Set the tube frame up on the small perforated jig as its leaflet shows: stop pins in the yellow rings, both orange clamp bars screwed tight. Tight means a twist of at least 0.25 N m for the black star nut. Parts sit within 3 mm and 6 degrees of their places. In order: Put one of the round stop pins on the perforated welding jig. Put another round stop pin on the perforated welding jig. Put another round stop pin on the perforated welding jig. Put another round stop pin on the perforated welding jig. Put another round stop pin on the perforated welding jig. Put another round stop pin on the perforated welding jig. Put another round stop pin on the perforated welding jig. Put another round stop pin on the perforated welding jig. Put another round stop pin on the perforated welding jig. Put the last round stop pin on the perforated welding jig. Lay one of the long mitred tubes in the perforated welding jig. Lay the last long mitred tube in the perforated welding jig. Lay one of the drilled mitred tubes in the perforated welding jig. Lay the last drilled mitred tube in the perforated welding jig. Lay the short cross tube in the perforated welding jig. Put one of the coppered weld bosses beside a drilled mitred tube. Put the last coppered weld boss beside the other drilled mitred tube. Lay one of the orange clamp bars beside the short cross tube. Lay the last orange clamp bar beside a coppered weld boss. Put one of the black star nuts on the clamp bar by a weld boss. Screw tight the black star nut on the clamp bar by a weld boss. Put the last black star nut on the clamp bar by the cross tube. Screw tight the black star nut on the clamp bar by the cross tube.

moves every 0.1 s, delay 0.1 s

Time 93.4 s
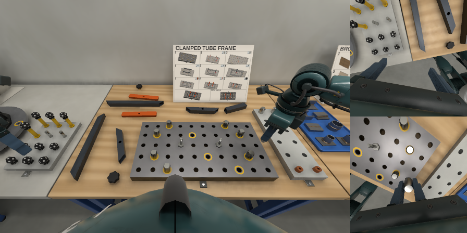C545 R577596319501600501572499569023e629543265 L393578302500600500590500456110e366538233 E500545

R456506462
R462513467
R472521477
R484526486
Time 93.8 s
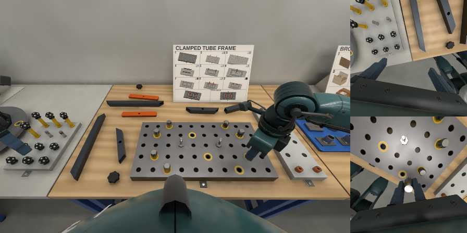C545 R560600304501600501572499569023e627545270 L393578302500600500590500456110e366538233 E500545

R493523494
R497517498500500501500
R499509500
hold
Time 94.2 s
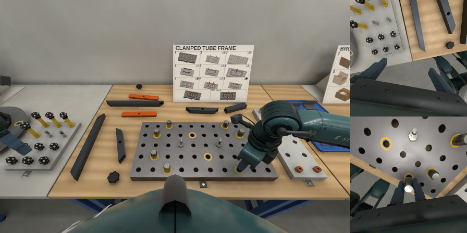C545 R557609302500600500572500569023e625549272 L393578302500600500590500456110e366538233 E500545

hold
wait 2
R501502500
R501505500
R500506500e499498502
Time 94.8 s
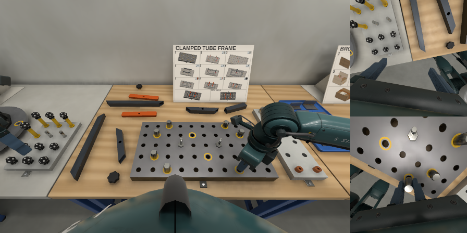C545 R557610302500600500572500569023e625550271 L393578302500600500590500456110e366538233 E500545

R500506500
R500507500
R500509500
R500510500
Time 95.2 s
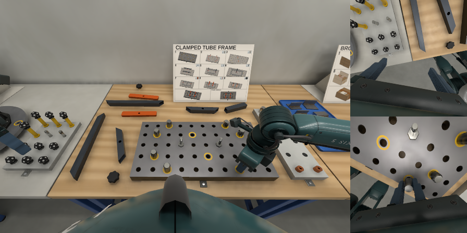C545 R557612302500600500572500569023e625549272 L393578302500600500590500456110e366538233 E500545

R500509500
R500505500
hold
R500501500
hold
R500501500500500500519
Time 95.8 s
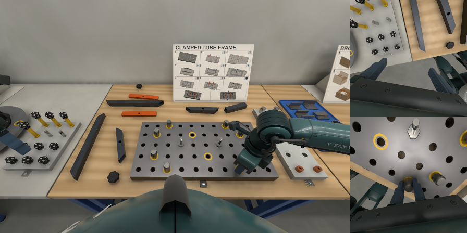C545 R557615302500600500572500569023e625550272 L393578302500600500590500456110e366538233 E500545

hold
hold
hold
hold
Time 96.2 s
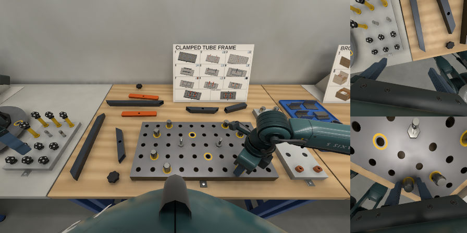C545 R557615302500600500572500569042e625551272 L393578302500600500590500456110e366538233 E500545

hold
R500493500
R500484500
R500477500
R501474500
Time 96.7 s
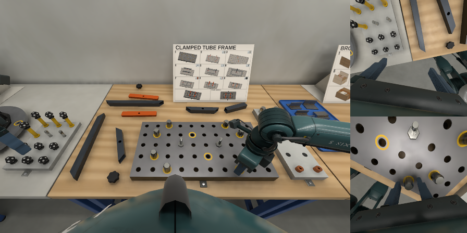C545 R557612302500600501572500569042e625549272 L393578302500600500590500456110e366538233 E500545

R501478500
R500484500
hold
hold
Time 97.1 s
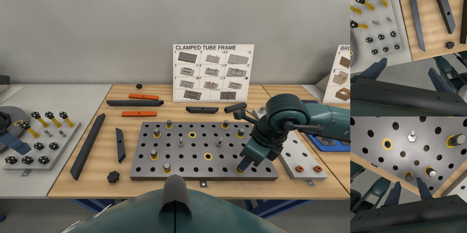C545 R557603302500600501572500569042e626546271 L393578302500600500590500456110e366538233 E500545

R500500500
hold
hold
B507495500
B518487500
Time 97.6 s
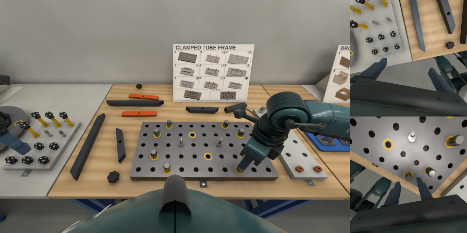C545 R557602302500600500572500569042e626546271 L393578302501600500590500456110e366538233 E500545

B529479500
B533475500
B531476500
B523483500
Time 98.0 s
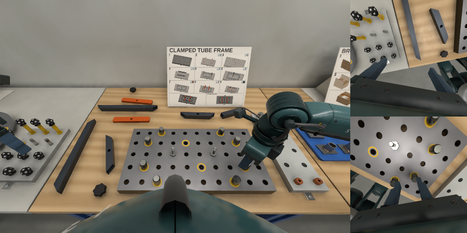C545 R557602302500600500572500569042e624546269 L393578302500600500590500456110e364538231 E500545

B511492500
hold
hold
hold
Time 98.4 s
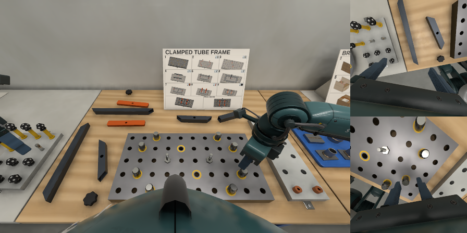C545 R557602302500600500572500569042e626546272 L393578302500600500590500456110e366538234 E500545

hold
hold
hold
R505500507
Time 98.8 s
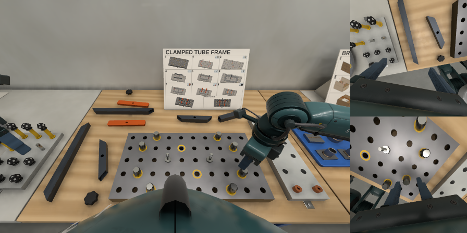C545 R557602302500600500572500569042e626546272 L393578302500600500590500456110e366538233 E500545

R511500516
R520500528
R526501538
R531501546
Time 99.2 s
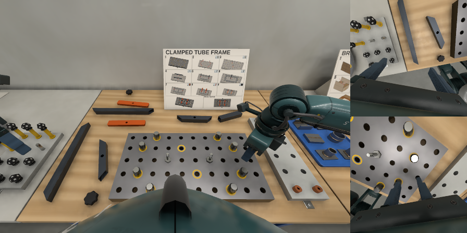C545 R562602309500600500572500569042e626546270 L393578302500600500590500456110e366538233 E500545

R534501550
R535500551
R535500551
R535500552
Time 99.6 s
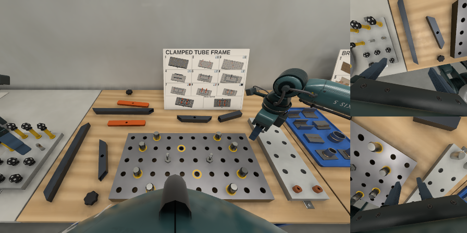C545 R578602331499600500572501569042e625546272 L393578302500600500590500456110e366538233 E500545

R535501551e488497519
R533501548
R529502543
R523506534
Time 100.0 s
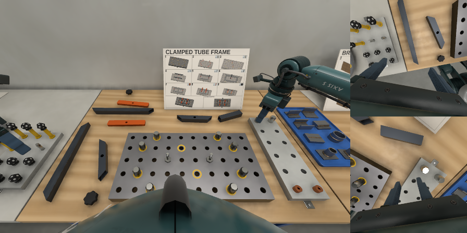C545 R591602350499600500572501569042e620545281 L393577302500600500590500456110e366538233 E500545

R517510526
R510513514
R503513505
R500508501
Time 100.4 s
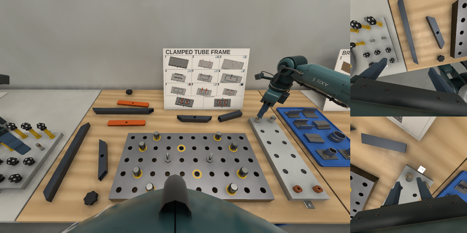C545 R599607361499600500572501569042e614547287 L393577302500600500590500456110e366538233 E500545

R500503501501500500500
hold
hold
hold
R500506500
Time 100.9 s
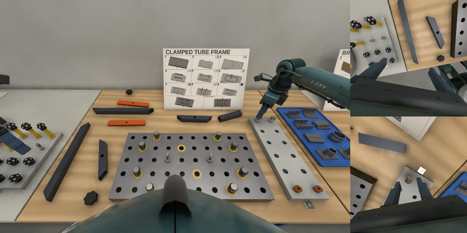C545 R599608361499600501572500569042e614548287 L393577302500600500590500456110e366538233 E500545

R500513500
R500518499
R500518499
R500514500
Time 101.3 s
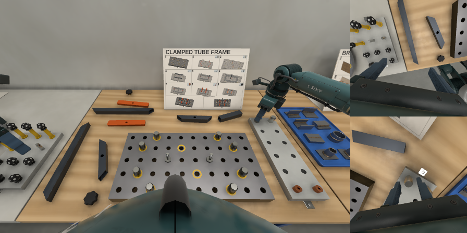C545 R599614361499600501572500569042e614549287 L393577302500600500590500456110e366538233 E500545

R500510500
hold
R500502500
hold
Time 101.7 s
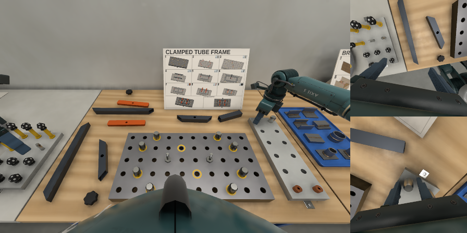C545 R599617361499600501572500569042e613551288 L393577302500600500590500456110e366538233 E500545

R500500500500500499460
R500499500500500499460
R500499500500500500462
R500500500
hold
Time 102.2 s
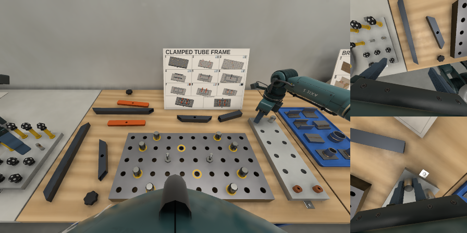C545 R599617361500600501572499569024e613551288 L393577302500600500590500456110e366538233 E500545

hold
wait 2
R500492500
R500482500
R498467500
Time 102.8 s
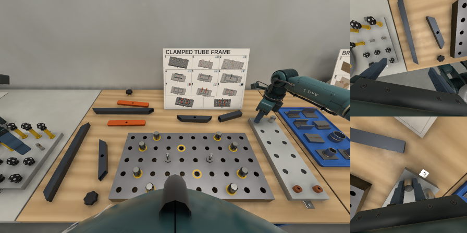C545 R599617361500600501572500569023e613551288 L393577302500600500590500456110e366538233 E500545

R494457497
R480456492
R465464485
R454479480
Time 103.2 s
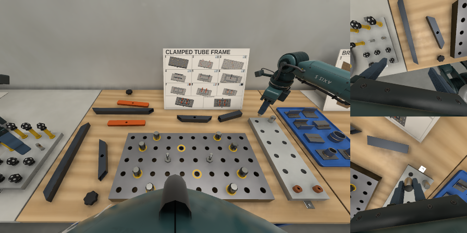C545 R595600359499600501572499569023e615545287 L393577302500600500590500456110e366538233 E500545

R448492478
R444499477
R444500477
R444500476
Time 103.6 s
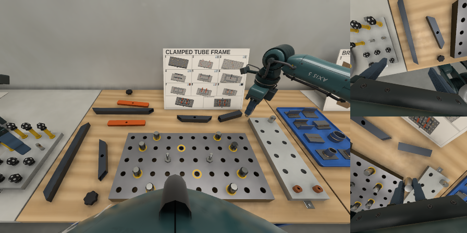C545 R574595351500600501572499569023e614544287 L393577302500600500590500456110e366538233 E500545

R445500476e484500515
R445500477e481500517
R445500477e477501519
R444500476e474502520
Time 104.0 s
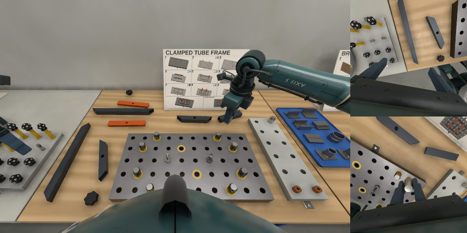C545 R553596342500600501572499569023e608545293 L393578302500600500590500456110e366538233 E500545

R445499477e469502521
R445499477e466500521
R447500478
R452506480
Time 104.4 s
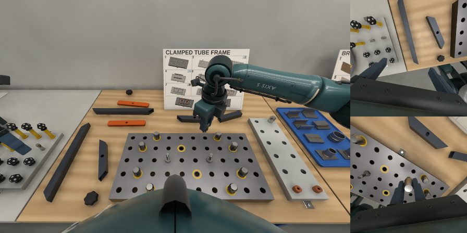C545 R526595331500600501572499569023e595545302 L393578302500600500590500456110e366538233 E500545

R460514483
R473521488
R485524493500500501500
R494521497
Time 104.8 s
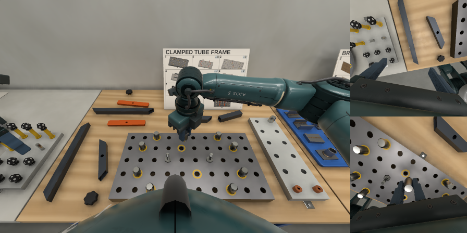C545 R510599325500600501572499569023e582548308 L393577302500600500590500456110e366538233 E500545

R498515500
R500508500
hold
hold
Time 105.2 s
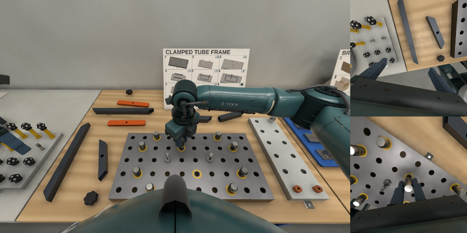C545 R507608323500600501572500569023e581552308 L393577302500600500590500456110e366538233 E500545

hold
hold
R500502500499500500500
R500505500
R500507500
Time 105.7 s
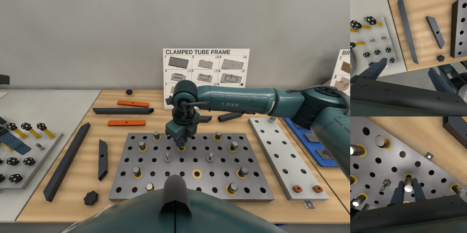C545 R508608323500600500572500569023e581552308 L393577302500600500590500456110e366538233 E500545

R500507500
R500507500
R500509500
R500510500
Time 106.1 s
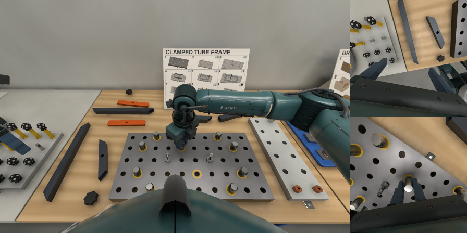C545 R508612324500600500572500569023e581554307 L393577302500600500590500456110e366538233 E500545

R500509500
R500505500
R500502500
hold
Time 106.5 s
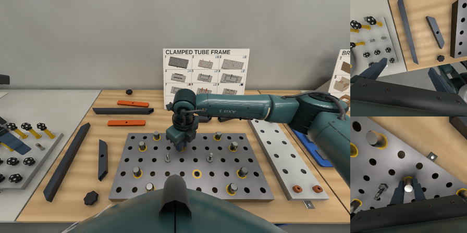C545 R508615324500600500572500569023e580556307 L393577302500600500590500456110e366538234 E500545

hold
R500501500500500500519
hold
hold
hold
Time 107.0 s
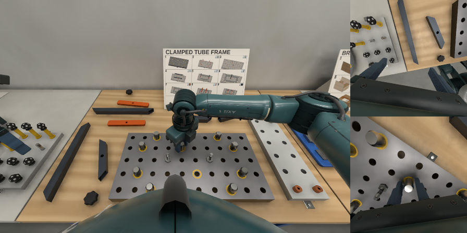C545 R508615324500600500572500569037e580556307 L393577302500600500590500456110e366538233 E500545

hold
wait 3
R500492500
R502482501
R512473505
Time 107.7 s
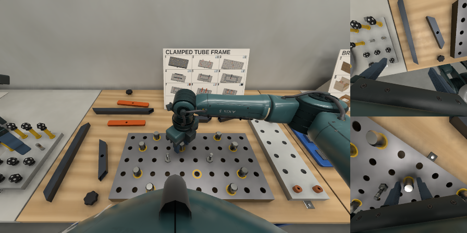C545 R508614323500600500572500569042e581555307 L393577302500600500590500456110e366538233 E500545

R525470509
R540478514
R551490518
R557498520
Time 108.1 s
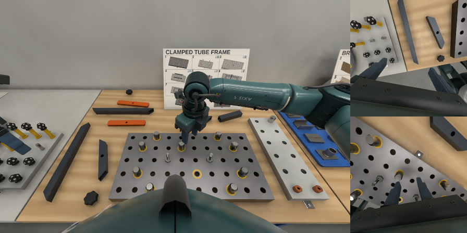C545 R518603327499600501572500569042e589549305 L393577302501600500590500456110e366538233 E500545

R557500521
R557501521
R556500520
R557500520
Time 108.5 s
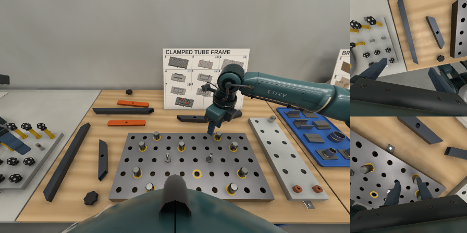C545 R542602336499600500572501569042e605548295 L393577302501600500590500456110e366538233 E500545

R557501520
R557501520
R556500520
R556500521
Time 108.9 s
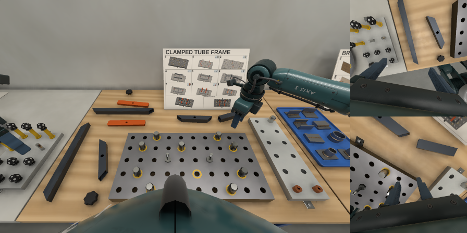C545 R567602344499600500572501569042e615547286 L393577302501600500590500456110e366538233 E500545

R557500521e508494491
R556500520
R556500520
R552501519501500499500
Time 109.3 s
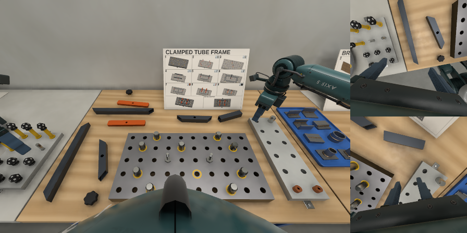C545 R591602352499600500572501569042e618545283 L393577302500600500590500456110e366538233 E500545

R546503517
R536506514
R527510510
R514512506
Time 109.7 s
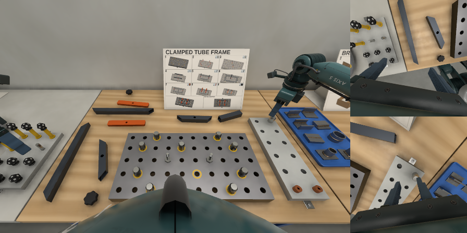C545 R611604359499600500572500569042e617545284 L393577302500600500590500456110e366538233 E500545

R505512503
R500508501
hold
hold
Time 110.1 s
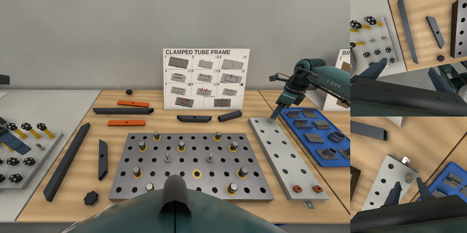C545 R615608361500600501572500569042e616547286 L393577302500600500590500456110e366538233 E500545

R500500500
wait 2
R500507499
R500513499
R500517499499500501500
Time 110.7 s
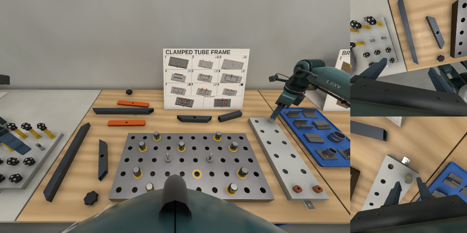C545 R615608361500600501572499569042e616548286 L393577302500600500590500456110e366538233 E500545

R500518500
R500515500
R500510500
R500505500
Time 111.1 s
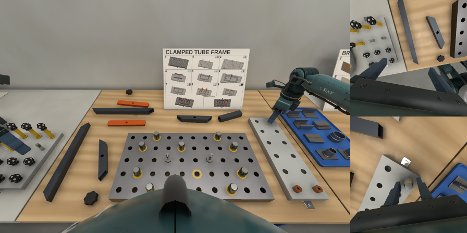C545 R615616360499600500572501569042e615550286 L393577302500600500590500456110e366538233 E500545

hold
hold
R500499500500500500460
R500499500500500500460
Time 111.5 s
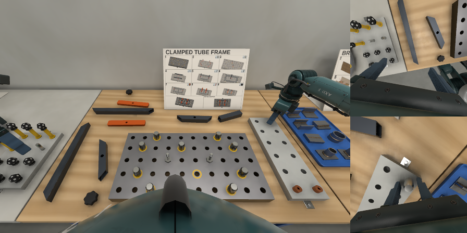C545 R615617360499600500572501569042e614551286 L393577302500600500590500456110e366538233 E500545

R500500500500500500461
hold
hold
hold
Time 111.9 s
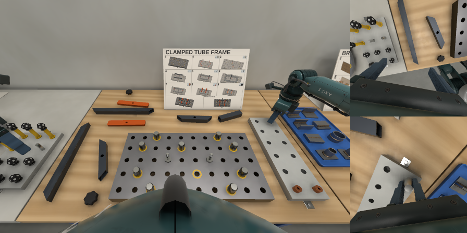C545 R615617360499600500572501569023e614551286 L393577302500600500590500456110e366538233 E500545

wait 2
R500492500
R500481500
R498466499
R494456496
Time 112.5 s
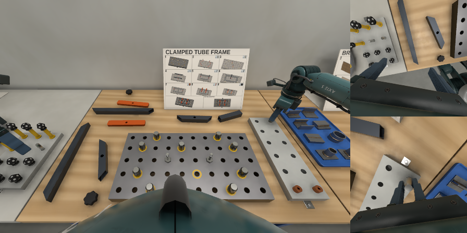C545 R615612360499600500572501569023e615550286 L393577302500600500590500456110e366538233 E500545

R481456488
R467464478500500500500
R457480470
R452493467
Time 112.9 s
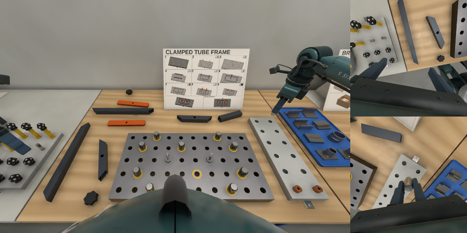C545 R607597355499600501572500569023e620543281 L393577302500600500590500456110e366538233 E500545

R449500466e507498490
R449500466
R449500466
R448501465
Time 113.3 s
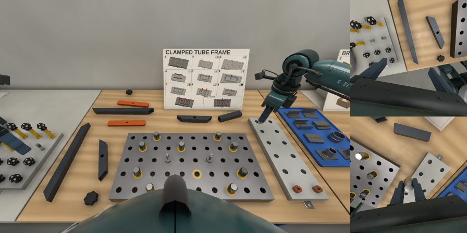C545 R584595340499600501572500569023e623543276 L393578302500600500590500456110e366538233 E500545

R448501466
R448500466500500500500
R449500466
R449500466e485500520
